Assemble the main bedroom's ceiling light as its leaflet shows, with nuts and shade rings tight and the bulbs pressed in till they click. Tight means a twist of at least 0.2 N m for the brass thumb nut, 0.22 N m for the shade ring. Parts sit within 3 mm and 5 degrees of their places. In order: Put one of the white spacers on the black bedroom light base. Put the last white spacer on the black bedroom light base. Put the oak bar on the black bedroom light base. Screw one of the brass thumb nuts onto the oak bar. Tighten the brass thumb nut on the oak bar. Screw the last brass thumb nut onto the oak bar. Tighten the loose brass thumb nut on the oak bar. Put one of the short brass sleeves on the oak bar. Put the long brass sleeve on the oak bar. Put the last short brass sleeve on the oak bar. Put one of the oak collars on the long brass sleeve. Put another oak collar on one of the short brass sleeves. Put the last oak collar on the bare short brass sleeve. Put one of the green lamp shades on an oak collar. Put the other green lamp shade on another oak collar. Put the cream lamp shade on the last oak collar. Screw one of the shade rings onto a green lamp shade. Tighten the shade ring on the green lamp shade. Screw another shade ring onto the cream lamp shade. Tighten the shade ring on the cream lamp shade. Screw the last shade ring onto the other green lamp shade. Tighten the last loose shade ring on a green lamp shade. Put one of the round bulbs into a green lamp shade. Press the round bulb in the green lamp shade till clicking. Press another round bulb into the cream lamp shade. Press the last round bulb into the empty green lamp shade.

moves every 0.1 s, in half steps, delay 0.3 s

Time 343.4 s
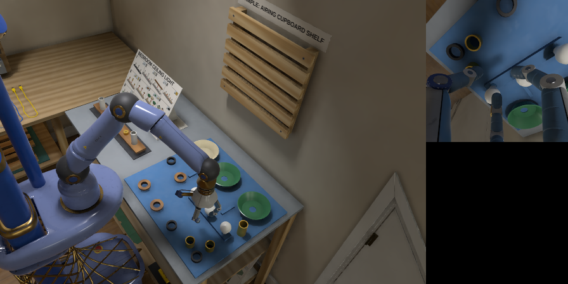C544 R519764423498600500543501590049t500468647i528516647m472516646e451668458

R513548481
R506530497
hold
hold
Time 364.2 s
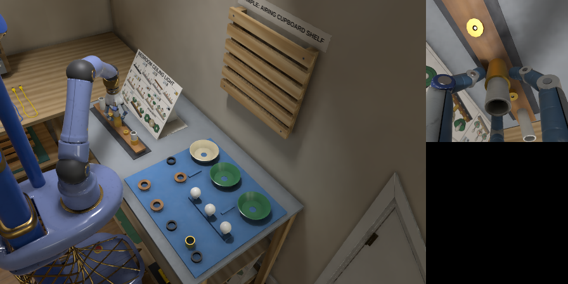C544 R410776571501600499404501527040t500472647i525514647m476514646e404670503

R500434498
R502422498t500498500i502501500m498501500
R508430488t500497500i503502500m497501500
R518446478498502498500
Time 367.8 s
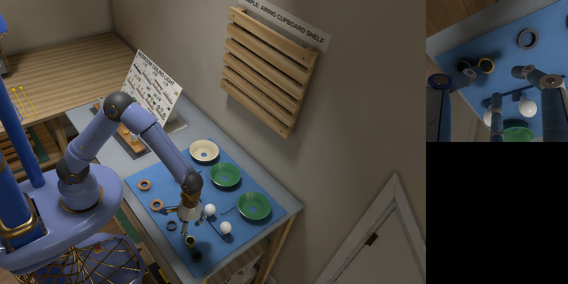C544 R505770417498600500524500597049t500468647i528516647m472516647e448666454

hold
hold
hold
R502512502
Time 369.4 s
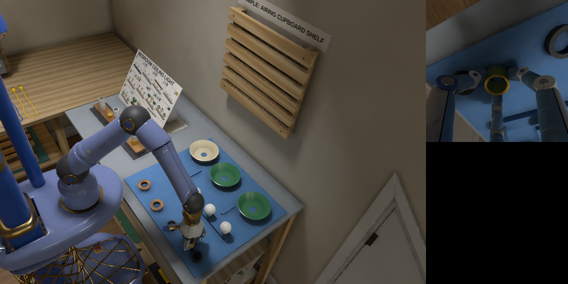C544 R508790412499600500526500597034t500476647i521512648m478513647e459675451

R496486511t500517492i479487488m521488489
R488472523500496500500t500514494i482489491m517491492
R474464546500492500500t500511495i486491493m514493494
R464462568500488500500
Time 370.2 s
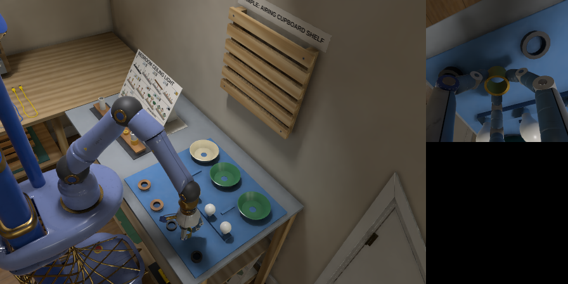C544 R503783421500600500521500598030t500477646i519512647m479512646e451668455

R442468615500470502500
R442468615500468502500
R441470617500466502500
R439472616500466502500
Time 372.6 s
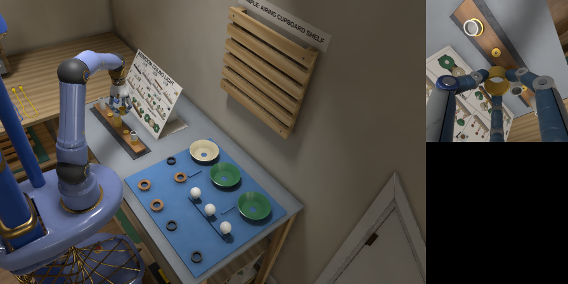C544 R419753560501600498409502542030t500478646i519512646m479512646e404660487

R411508600502478502500
R417514597502482502500
R429524587502486502500
R444532570502490502500
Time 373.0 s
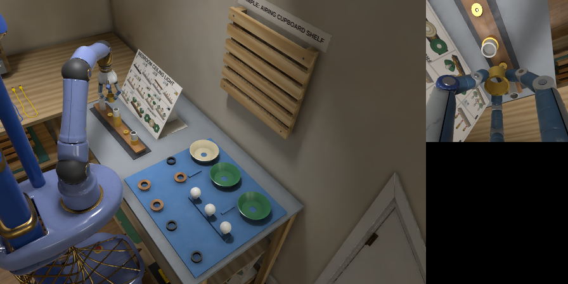C544 R401752581502600498402502521030t500478646i519512646m479512646e400670503

R465540543502494502500
R486542521
R497528507
Rt500511495i487491493m514493493
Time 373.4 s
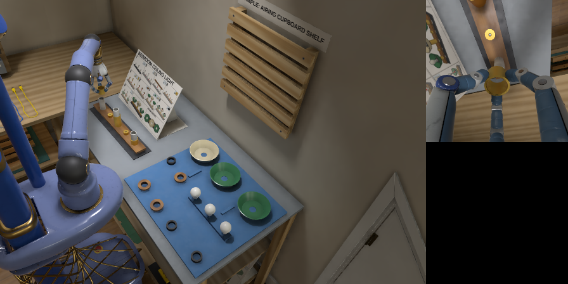C544 R386757599502600498401502511030t500478646i519512646m479512646e394688519

R502500500502500500500
R502498500
Ri486491493m514493494
R500502500
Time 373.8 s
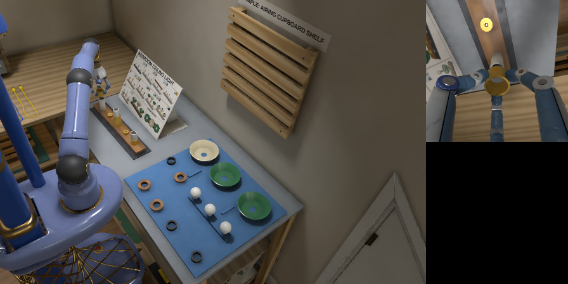C544 R384763602501600499400501509030t500478646i519512647m479512646e393692522

R500518498
R500534498e492504501
R500534498
R500526500
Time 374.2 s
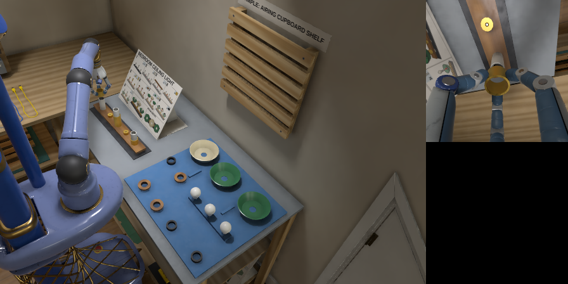C544 R384763602502600500400502509030t500477646i520511647m480512646e393692521

R502528500
R502538500
R500542500
R500544500
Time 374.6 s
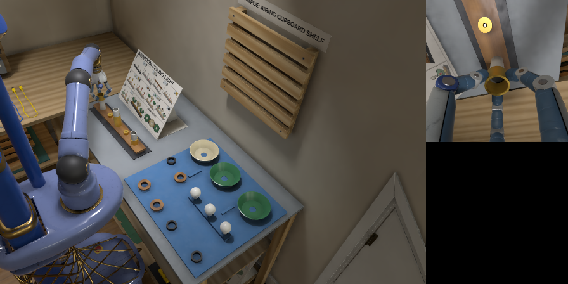C544 R384770602502600500400502509030t500477646i520511647m480512646e392693522

R500544500
R500542498
R500530500i485491493m513492494
R500518500
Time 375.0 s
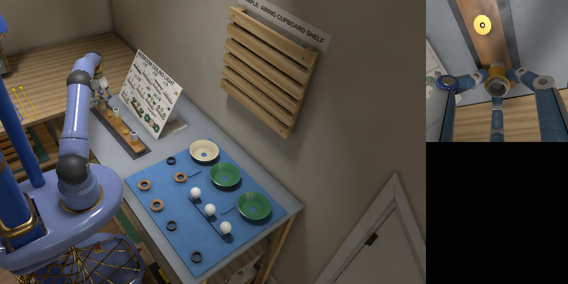C544 R384778602502600499400502509030t500477646i520511647m480512646e392695523

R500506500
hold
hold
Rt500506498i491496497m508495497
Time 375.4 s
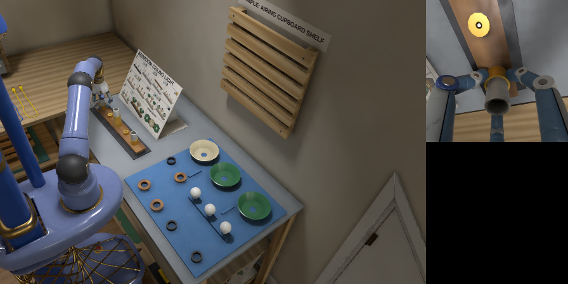C544 R384785602502600499400502509030t500477646i520511647m479512646e392698525

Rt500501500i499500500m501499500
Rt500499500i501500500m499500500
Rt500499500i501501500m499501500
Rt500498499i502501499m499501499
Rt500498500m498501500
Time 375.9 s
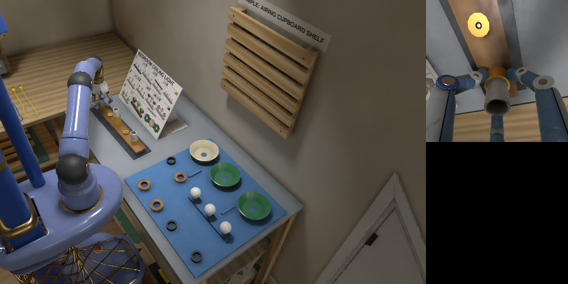C544 R384785602502600500400502509032t500476647i521512647m478513646e392698524

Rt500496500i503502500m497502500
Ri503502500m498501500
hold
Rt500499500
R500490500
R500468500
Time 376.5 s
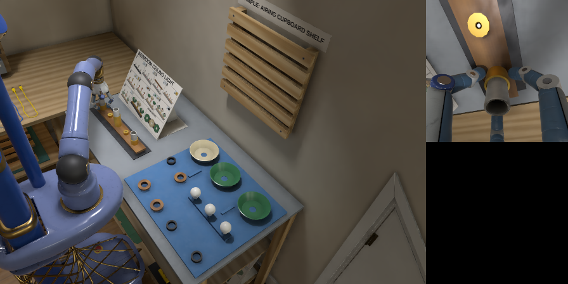C544 R384785602502600500400502509041t500471647i525514646m475515646e392698524

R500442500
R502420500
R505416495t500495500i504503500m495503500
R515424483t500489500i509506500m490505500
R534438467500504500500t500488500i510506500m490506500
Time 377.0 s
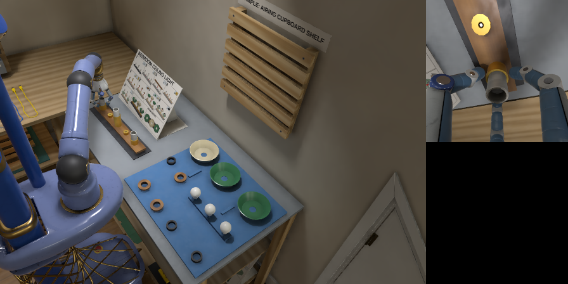C544 R384780602502600500400502509042t500471647i526514646m475515646e392695523

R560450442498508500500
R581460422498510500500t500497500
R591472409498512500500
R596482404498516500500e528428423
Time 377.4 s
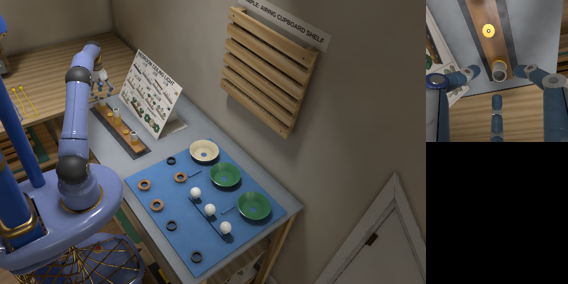C544 R387763598501600500401501510060t500462647i533519647m467519646e394686518

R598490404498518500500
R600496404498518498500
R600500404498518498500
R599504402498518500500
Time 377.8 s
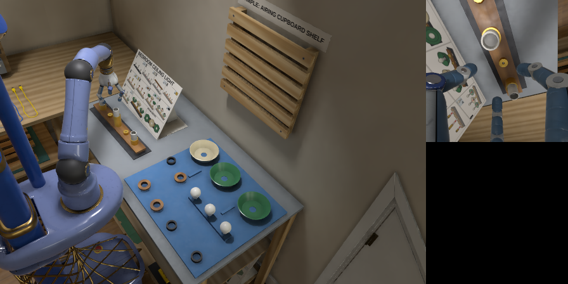C544 R405757581501600500402501519067t500458647i536521647m464521646e402670503

R599506402498518500500
R600510404498518498500
R598512404498518498500
R598514404498518500500
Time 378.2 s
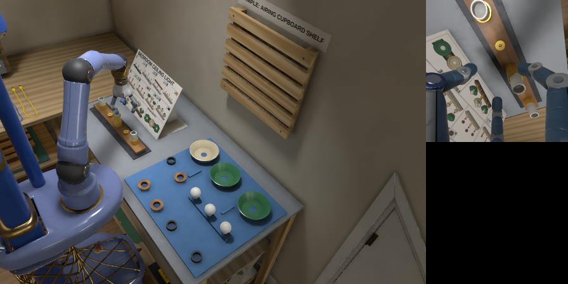C544 R423756563501600500405501531067t500459647i536521647m464521646e407660488

R596514404498518500500
R596516406498518498500
R596520406498518498500
R596522406498518500500
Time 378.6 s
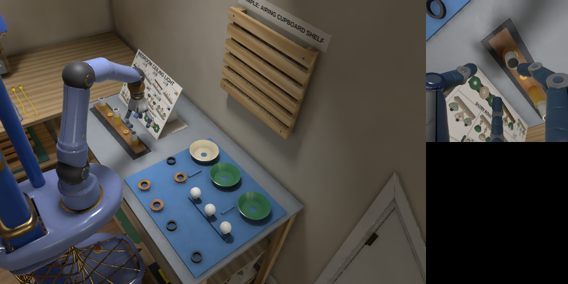C544 R446759540500600500410500544067t500459647i536521647m464521646e412656477

R596526406500518500500e528506497
R594528407500516498500
R592532407498516498500
R589536412498514498500
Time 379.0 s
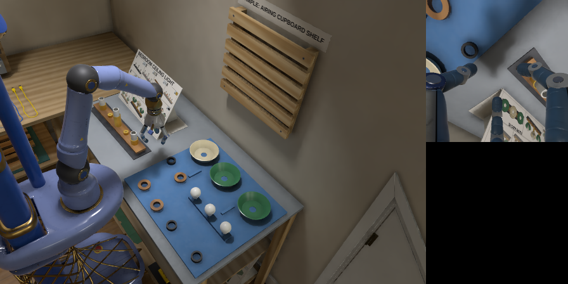C544 R466763520499600499417500556067t500459647i536521647m464521646e417656473

R577542424500510498500
R558544442500506498500
R536546467500504498500
R517538484
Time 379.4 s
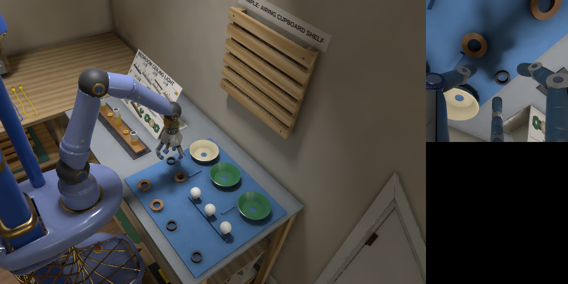C544 R485770500499600499424500565067t500459647i536521647m464521646e426658473

hold
R500504500
hold
hold
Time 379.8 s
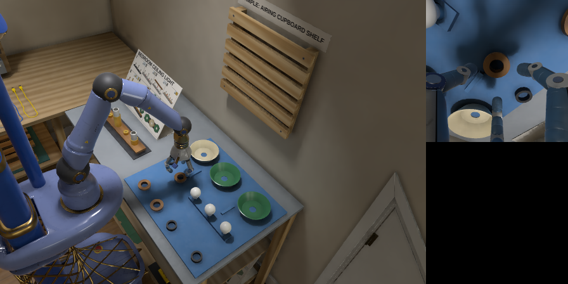C544 R494779492499600499426500567067t500459647i536521647m464521646e435663475

hold
R498512500
R500528500
R500544500
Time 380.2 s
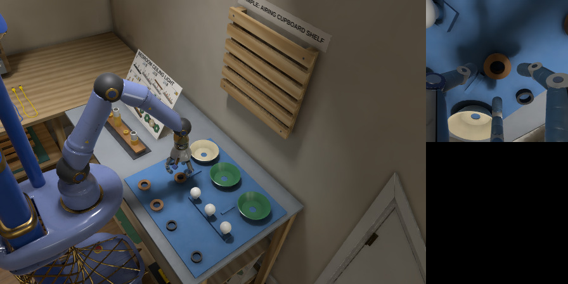C544 R494779492500600499426500567067t500459647i536521647m464521646e435663475

R500550500t500503500i498499500m502499500
R500544500t500505500i496498500m504498500
R500532500t500505500
R500516500t500505500i496497500m504497500
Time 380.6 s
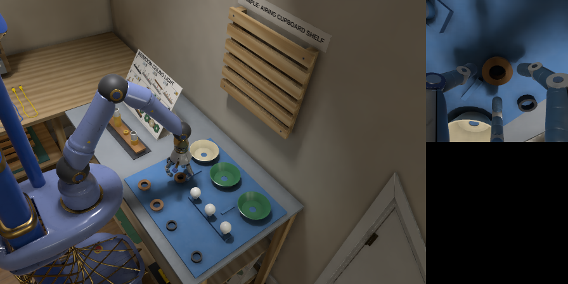C544 R494786492500600499426500567067t500459647i536521647m464521646e438665476

Rt500505500i496497500m504497500
Rt500505500i496497500
Rt500505500i496498500m504498500
Rt500501500i498499500m501500500
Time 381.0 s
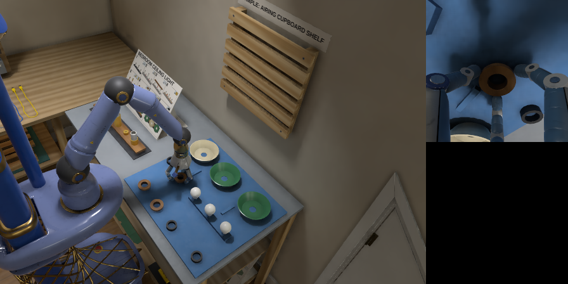C544 R494792492500600499426500567058t500464647i532519647m468519646e442668478

Rt500507498i491495497m509495498
R498496500t500513495i483490493m516490494
R493484505500498500500t500517493i479488491m521487491
R485468515500496500500t500516494
R467452531500494500500m520488492
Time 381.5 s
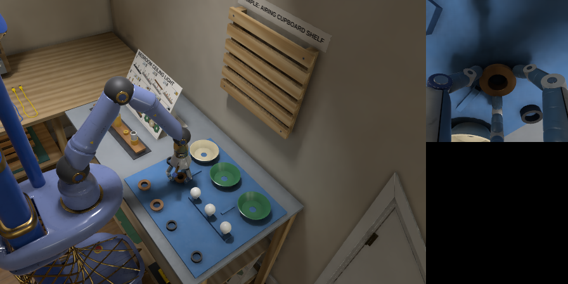C544 R494792492500600499426500567051t500468647i530517647m471517646e442668478

R448444547500490500500
R431442564500486500500e433468499
R417442577498484502500e431472499
R410442584498482502500e436476494
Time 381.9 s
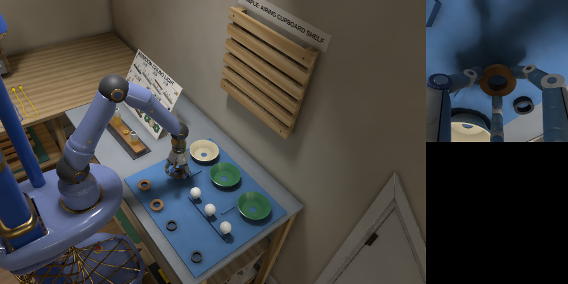C544 R492787494500600499424500565048t500469646i529517646m472517646e436664477

R408446585500482502500e443480490
R406450585500482502500
R407454587500482502500
R409456587500482500500
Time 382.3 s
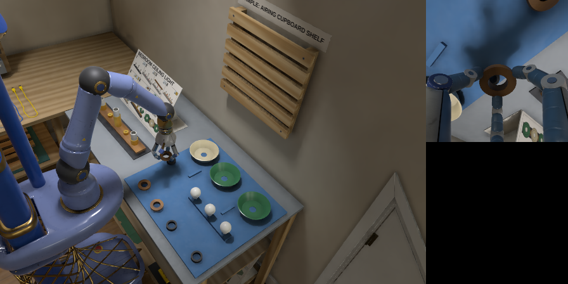C544 R474774510501600499417501556048t500469646i529517646m472517646e422658476

R407458587500482502500
R405460589500482502500
R405464589500482502500
R405468589502482502500
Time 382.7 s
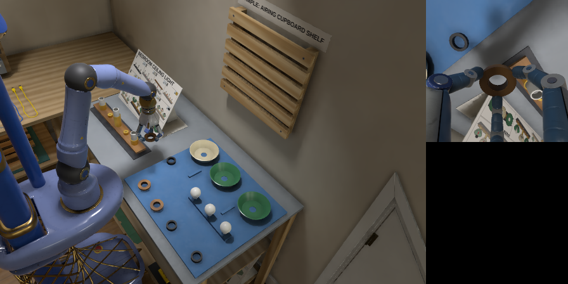C544 R455764528501600499411501545048t500469646i529517646m472517646e413656475

R403470590502484502500
R403476590500484502500
R407482587500484502500e476524554
R417494577502486502500
